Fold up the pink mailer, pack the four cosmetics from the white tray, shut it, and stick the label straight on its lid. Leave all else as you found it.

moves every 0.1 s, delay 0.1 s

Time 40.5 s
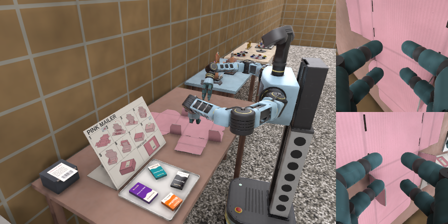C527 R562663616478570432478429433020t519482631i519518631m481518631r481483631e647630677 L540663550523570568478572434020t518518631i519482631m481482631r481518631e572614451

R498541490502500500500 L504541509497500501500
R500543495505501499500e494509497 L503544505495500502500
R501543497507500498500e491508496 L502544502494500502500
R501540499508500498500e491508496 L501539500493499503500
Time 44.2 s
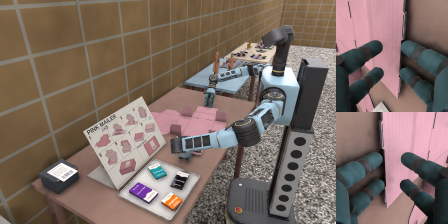C527 R571690644475564428479424439020t519482631i519518631m481518631r481482631e659633677 L525691509525564573479577440019t518518631i519482631m481482631r481518631e576624446

R499497496501500500500 L502496504499500501500
R499494496502500499500 L502492504498500501500
R499487495504500499500t500501500 L503486505496500502500t500500499
R499481493506500498500 L503480507493500502500r500499500
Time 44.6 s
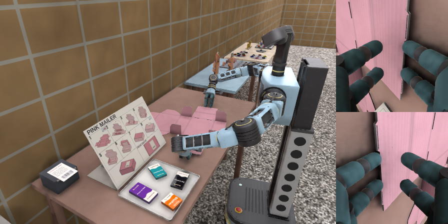C527 R571690643475565429478424438021t519481631i519518631m481518631r481481631e659633677 L525690510525565572478576439021t518519632i519482631m481482631r481519631e577623445

R498474489509499497500t500502500e497488502 L504474510491500503500t501498499
R497469486512499496500r500502499 L505469513488500504500r500498500
R494464481514500495500t500503500r500503499 L507464519486500505500
R493460475516500495500 L509460524484500505500t500497500r500497500
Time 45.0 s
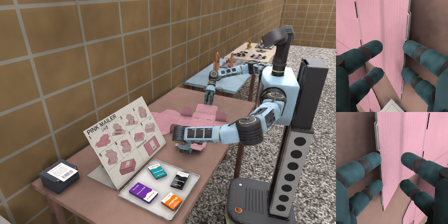C527 R570683641477573435476431431021t519481631i519518631m481518631r481481631e658629678 L526683512523572565476569432021t519519631i519482631m481482631r481520631e579620444

R490458468517500495500 L512458532483500506500
R489460464517500495500 L513459535483500506500
R491471472512501496500r500502500 L511470528488500504500
R495483484 Lr500498500
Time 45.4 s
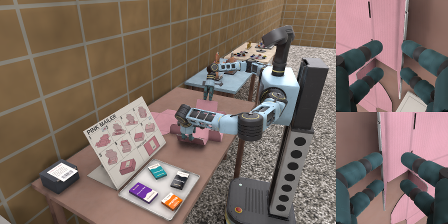C527 R567669631483586451472448419019t519482631i519518631m481518631r481482631e649627677 L529669522517586549472552419020t519518631i519482631m481482631r481518631e577614446

R498492493
R500497497501500500500 Lt499499500
hold
hold
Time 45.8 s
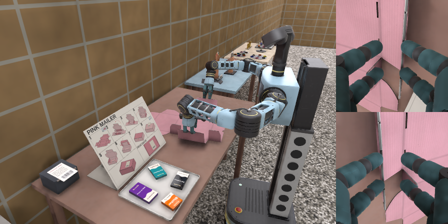C527 R566666628484588455471452417019t519483631i519518631m481518631r481483631e647627677 L530666525516588546471548417019t519517631i519482631m481482631r481517631e576614446

hold
R497493490t500500499 L504493511499500501500r500499500
R493486480501500500500 L507486522
R489483470r500501500 L511482532498500501500t501500500e487488514
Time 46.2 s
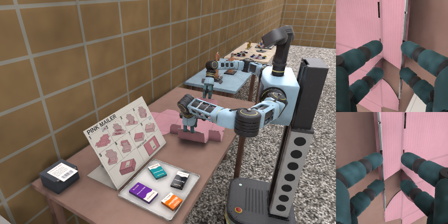C527 R565665626484588455471452417019t519482631i519518631m481518631r481483631e645627677 L531664527515588545471548417019t518517631i519482631m481482631r481518631e575613447

R488484463r500500501 L513484538500500500500r500499499e486486516
R487490459498500501500r500500501 L515490541502500499500
R487497457494499502500 L515497542506500498500r500500499
R489507463490500503500r500500499 L513507536510500497500
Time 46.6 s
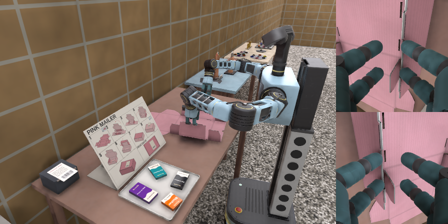C527 R561661615484588455471452417019t519482630i519518631m481518631r481482632e638626675 L534661538516588545471548417019t519517631i519482631m481482631r481517631e572610451

R492516472488500504500r500500499 L510516527513500496500t500501500
R496525482487500504500 L507525517514500496500
R498531489487500505500t500500501 L505532510513500496500
R499538494489500504500 L503538506511499497500t499500500r500501501
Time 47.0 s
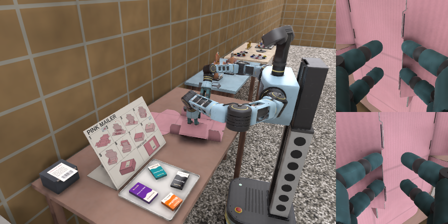C527 R558667606480580443474440425019t519482631i519518631m481518631r481482631e636632673 L538667548520579558474561425020t519518631i519482631m481482631r481517630e570613453

R500542497492500503500 L502542503508500497500
R501543499t500499500 L502543501504500499500
R501542500499500500500e502511498 L501542500500500500500
R501537500502500499500 L501536499497500501500
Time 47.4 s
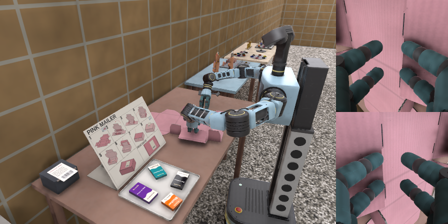C527 R558681605479575437476434429019t519483631i519518631m481518631r481483631e638638673 L538681549522575562475566429020t518518631i519482631m481482631r481517631e569619454

R501530501504500499500 L501529498496500502500t501500500r500501500
R501519501504500499500r500499501 L501519498t501501500
Rt500498501 L501510499498500501500
Lr500502500
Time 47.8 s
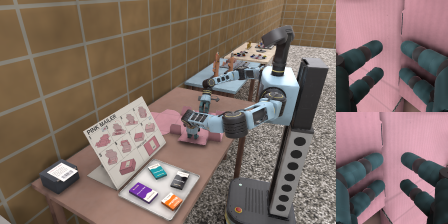C527 R558688605480578440475437427018t519483631i519518631m481518631r481483631e637639672 L538688548521577560474563427019t519517631i519482631m481482631r481517631e568621455

Rr500498501 Lt500502501
R501501500 Lr500503501
hold
Rt500497500r500497500 Lt500502501r500503501
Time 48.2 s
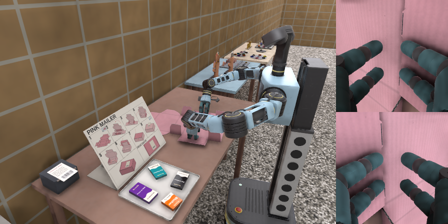C527 R558689605480578441475437426019t519483631i519518631m481518631r481483631e637639672 L538689548521578559474563427019t519517631i519482631m481482631r481517631e567621455

Lt500502501
R502492502498500501500 L500492498t500515500i500488500m500488500r500516500
R503479506495500502500t500497501r500497501 L499479495t500526499i500479500m500479500r500529499
R506463509492500503500 L499469498497501501500t500530498r500531498
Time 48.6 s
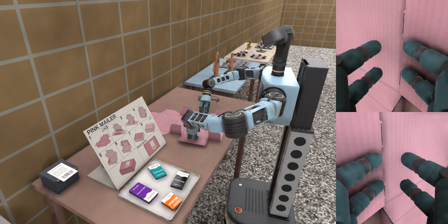C527 R558688606479577440475436427020t519482631i519518631m481518631r481482631e637639672 L538688548521578559474563427030t519523631i519477631m481477631r481523631e567621455

R509450510491500503500r500499501 L502466506493503504500t500524498r500526498e496481506
R518445505491500502500r500501500 L506474516488505506500t500515498r500517498e487478519
R529447496492500499500 L509487526484506508500t500504500i500499500m500499500r500505500e480475532
R540458485492501496500t500501500 L511498533481507509500t500488501i500509499m500509499r500484501
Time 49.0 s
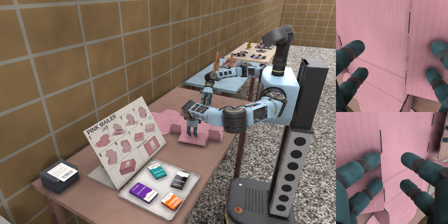C527 R563671608477570433476429434022t519480632i519518631m481518631r481481632e645633676 L539678551519585550468553422074t519552629i519462631m481462631r481553629e565614459

R548474475490501492500t500502500 L512505536480508510500t500476500i500522496m500522496r500467499
R554489469488501489500 L513507537480508511500t500470497i500533491m500533491r500457493
R556500465487501487500 L513508538480508511500t500499501i500492501m500492501r500499501
R557505464486501486500 L513508537480508511500
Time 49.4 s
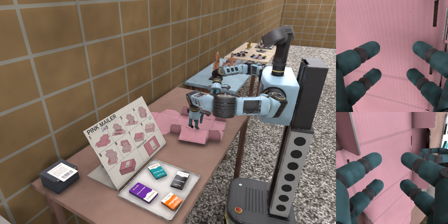C527 R578665599482564425468424443020t519482632i519518631m481518631r481481631e655630677 L543681563512595528456530416025t519526629i519484627m481484627r481519628e558607477

R557508463486501486500 L513509537480508510500
R552516466487501486500 L512514534482508510500
R542530471488501486500 L511523529485507508500r500504500
R527540479490500488500 L508530521489505506500
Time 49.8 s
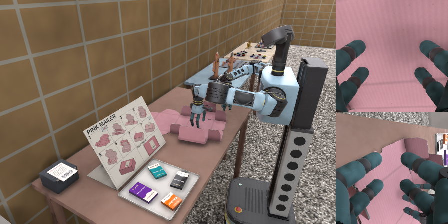C527 R593668589489556418457422454020t519482632i519518631m481518631r481481631e661630678 L546684573504600508447509416060t519539631i519462631m481462631r481538632e555603494

R512543488493500490500e492518497 L505533512493503504500
R502535495e490515497 L503527505
R499521498e491508498 L502516501
hold
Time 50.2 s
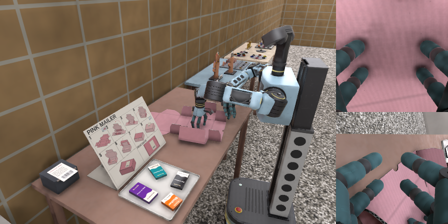C527 R598681585494549413449424460020t519482632i519518631m481518631r481481631e660635677 L548693577500600500444500417061t519539631i519462631m481462631r481539631e555607507

hold
Li500498500m500498500
hold
R500500500
Li500497501m500497501r500499500
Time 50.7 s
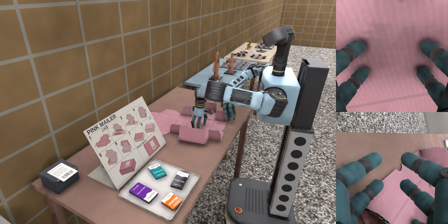C527 R598682585494550413449424460020t519482632i519518631m481518631r481481631e660635677 L548693577500600500444500417061t519539631i519462630m481462631r481540631e555607508

R497498501 Lt500499500
R493494503500500502500 Lm500496501
R489489504501499504500 Li500497501r500498500
R487484503502499506500 Li500497501
R484480502503500508500 L501508499i500497501
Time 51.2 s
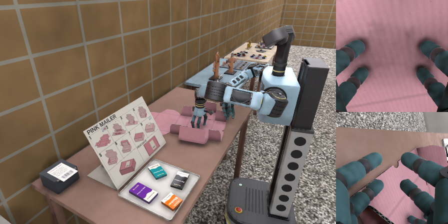C527 R595679586493550414452423459020t519482632i519518631m481518631r481481631e659635677 L548693577500600501444500417061t519539631i519462631m481462631r481539631e555607507

R480477502503500510500 Li500496501m500496501
R475477504504500512500
R470479507504500514500r500502499
R467484509505500514500r500503499
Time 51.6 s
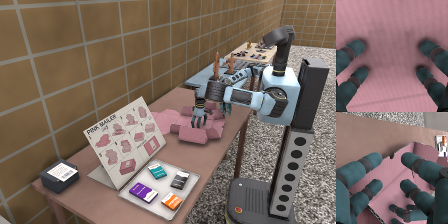C527 R588672587487553416461419455020t519482632i519518631m481518631r481480632e657634677 L548693577500600501444501417061t519539631i519462631m481462631r481539631e555607507

R464489511505500515500 Lt499500500m500495500
R463495511504500514500
R464501511504500514500 Li500495501
R467506510504500512500
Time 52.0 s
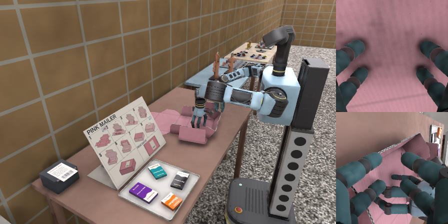C527 R578670590480554419472417452020t519482632i519518631m481518631r481485630e654634677 L548693577500600501444501417061t518539631i519462631m481461631r481539631e555607507

R471509510503500511500r500497501
R473501509503500509500r500496501
R476486508502500507500r500495501
R469478511502500505500r500494501e482496498 Lt500500501
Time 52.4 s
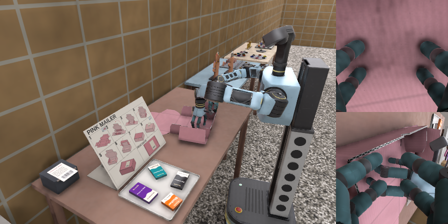C527 R568670594473555421482416448019t519482632i519518631m481518631r481485630e649637676 L548693577500600501444501417061t518539631i519462631m481459631r481539631e555607507

R455482515501500505500r500495501
R442491520501500506500r500499501 Li500494500m500499500
R434498523502500507500 Lt501500500
R432501524502501507500r500501500 Li500494501m500499501
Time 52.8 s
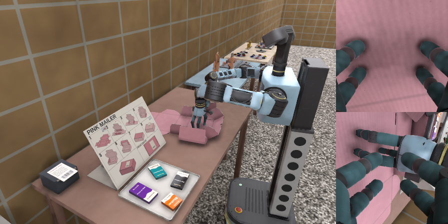C527 R551666600470554422488416447019t519482632i519518631m481518631r481481631e638638673 L548693577500600500444500417061t518539631i519462631m481459631r481539631e555607508

R431502524502501507500 Lm500500501
R431504524502501507500e452503474 Li500493501
R430504525503501507500
R434512523503501507500 Lm500501500
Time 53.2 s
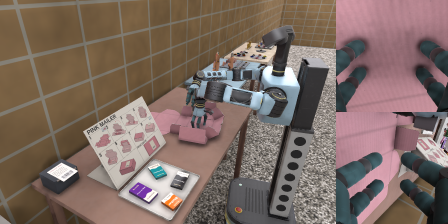C527 R529666608467554422494417445020t519482632i519518631m481518631r481482631e622640665 L548693577500600501444501417061t519539631i519462631m481459631r481539631e555607507

R441526521503501506500
R457539515502501505500
R476547508
R491541503 Li500492500m500502500
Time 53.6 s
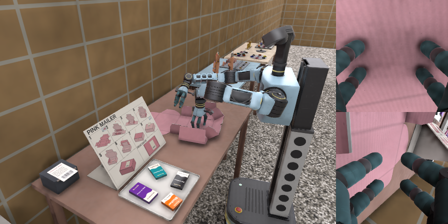C527 R514674614464553423499417444020t519482632i519518631m481518631r481482631e611641655 L548693577500600501444501417061t519539631i519462631m481459631r481538631e555607507

R498528501 Lr500500501
R500513500
Lm500503500
hold
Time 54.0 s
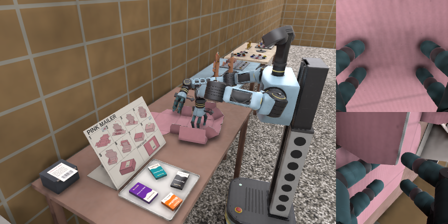C527 R513683614463553424499418443020t519482632i519518631m481518631r481482631e609645651 L548693577500600500444500417061t519539631i519462631m481460631r481539631e555607507

Lm500503501
Li500491501
Lm500504501
R500500500 Lr500501500
R499500501
hold
Lm500505500
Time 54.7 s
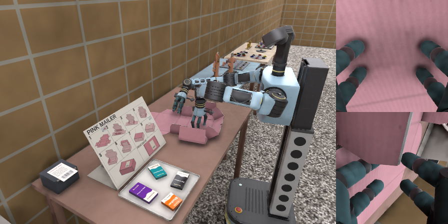C527 R512683615463553424499418443020t519482632i519518631m481518631r481482631e609645651 L548693577500600501443501417062t519539631i519461631m481460631r481539631e555607507

Lt500499500
Li500491500
hold
R501500499 Lm500505500
R505497498
R509493496500500499500 Lm500506500
R511488494 Lt499499501
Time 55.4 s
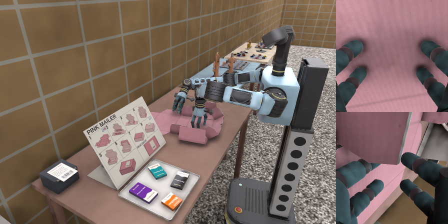C527 R513682614463553424499418443020t519482632i519518631m481518631r481482631e610645652 L548693577500600501443501417063t519539631i519460631m481460631r481539631e555607507

R512484492499500498500e509494514
R514481491499500497500
R517479490499500496500t500501499 Lt499498500i500495501
R522479489499500496500 Lm500506500
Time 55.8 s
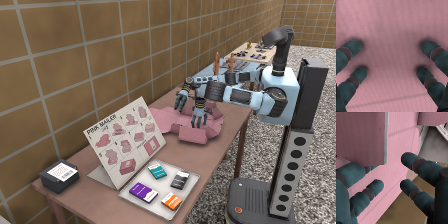C527 R517677612463554424497418443021t518481632i519518631m481518631r481482631e614643657 L548693577500600500444500417066t519540631i519457631m481460631r481540631e555607508

R526481489498499495500 Li500497501r500499500
R529484489498499495500 Lt500498500i500498500
R531488489498500495500 Li500499500
R532492489498500494500t501501500
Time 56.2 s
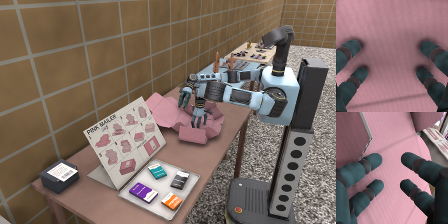C527 R524671609466554423494417444019t518483631i519518631m481518631r481482631e620641663 L548693577500600501444501417066t518539631i519457631m481462631r481539631e555607507

R534496489498500492500t501500500 Li500501500
R535499489497501489500
R535502489497503488500t501498501 Li500502500m500504500
R536506489496506487500t501497501e524496514
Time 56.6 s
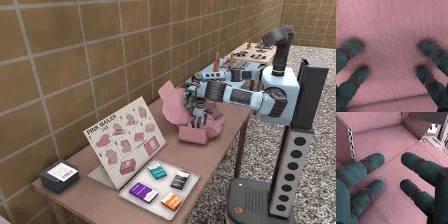C527 R535669606470555422486417446017t519485630i519518631m481518631r481482631e627641667 L548693577500600501444500417066t518540631i519458631m481462631r481540631e555607508

R535509489496510488500 Li500503501
R533511489496511490500t500496501 Lm500503501
R529512488496510491500t500496501 Lt501497500i500504501
R520512490496507493500t499499500 Li500505501m500502501r500498500
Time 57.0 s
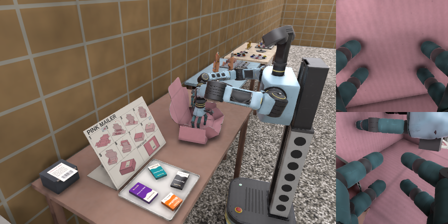C527 R546671602469556423471418451020t519482631i519518631m481518631r481486630e636639672 L548693577500600501444500417066t518540631i519458631m481462631r481540631e555607508

R511511493r500495502
R504509496498501497500t499501500r500494502 Li500506501
Rt500501500r500491503 Li500506500
R500506499499500498500r500488503 Li500507500m500501500
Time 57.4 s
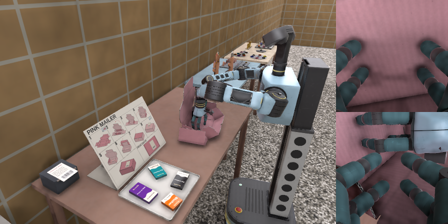C527 R550673600468556423465418455020t518481631i519518631m481518631r481490629e637640672 L548693577500600501444501417065t519539631i519458631m481463631r481540631e555607507

Rr500485504 Li500508500r500497500
Rr500483504 Lt500497501
Rr500481504 Li500509500m500500501
Rr500479504 L501501496502496499500t500487500i500513500m500512500r500488500
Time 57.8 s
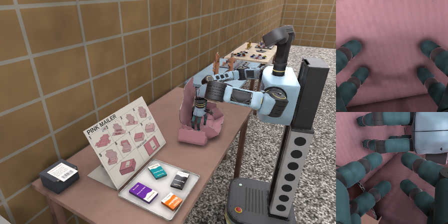C527 R550673600468556423465418455020t519482631i519518631m481518631r481491629e637640672 L548693577500600501444501417065t519539631i519458631m481463631r481539631e555607508

Rr500478504 L502489494506491497500t500488500r500488500
Rr500477504 L505475492511485494500t500488500i500512500r500488500
Rr500475505 L506460490516481492500t500488500i500512500m500512500r500488500
Rr500474505 L508455486520482491500t500492500i500512500m500505500r500490500
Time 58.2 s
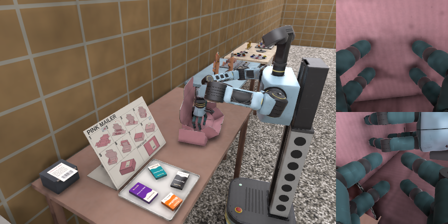C527 R550673600468556424464418455020t519482631i519518631m481518631r481489629e637639672 L548690576502600506450506413042t519528631i519470631m481472631r481529631e555606503

Rr500473504 L509458483522486491500i500505500m500505500r500495500
Rr500473504 L511464480523491490500t500496500i500505500m500504500r500496500
Rr500472504 L511469478523495490500t500492497i500511496m500513496r500489496
Rr500472503 L512473476523498491500t500498500i500503500m500503500r500498500
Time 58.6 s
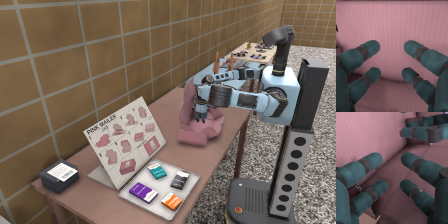C527 R550673600468556424464418455020t519482631i519518631m481518631r481486630e637639672 L552675571510594532469534411024t519520631i519480631m481480631r481520631e558604478

Rr500471503 L512475476524500492500t500493498i500510497m500509497r500490497
Rr500471503 L512478474524500492500t500502501i500497501m500497501r500503501
Rr500471503 L512481472524500492500i500497501m500497501r500503501
Rr500471503 L512486469524501491500
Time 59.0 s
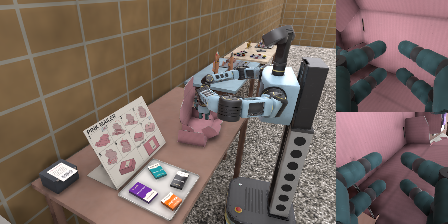C527 R550672600468556424465418454020t519482631i519518631m481518631r481485630e637639672 L556667563518581556474559423013t519515630i519486630m481486630r481514630e566611458

Rr500470503 L512490465524501492500
L510499466521501492500
Rr500469503 L506510472517500494500
L503516481512500496500
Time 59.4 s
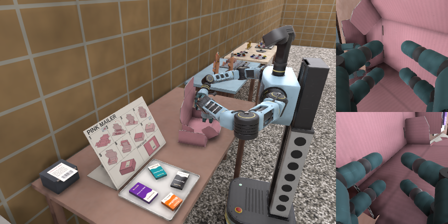C527 R550672600468557424465418454020t519482631i519518631m481518631r481484631e637639672 L559664553525563574480578441019t519518631i519482631m481482631r481517631e579619443

Rr500469502 L500516491
Rr500469502 L496511498
L491506503
Rr500468502 L485502506
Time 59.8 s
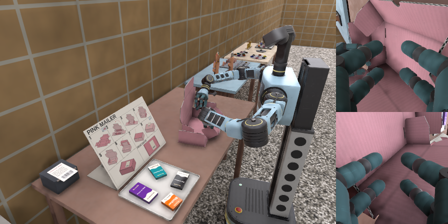C527 R550672600468557424465418454020t519482631i519518631m481518631r481483631e637639672 L559668549526556579482583447019t519518631i519482631m481482631r481517631e581621442

L479501509
L474502511
L471505513500500500500t500503501
L471508513e478500520
